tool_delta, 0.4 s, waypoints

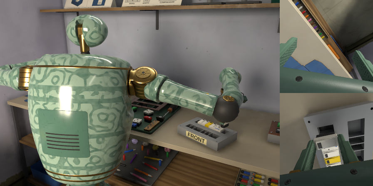R 392 494 1067, -1 100 1, -76 0 -65, 43. L -510 470 1366, 0 100 -1, -98 0 -20, 110. Base. Camera 595, -1 31 95, 100 2 0

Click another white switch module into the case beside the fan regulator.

R505500507500501502491 L500500500 B500500500
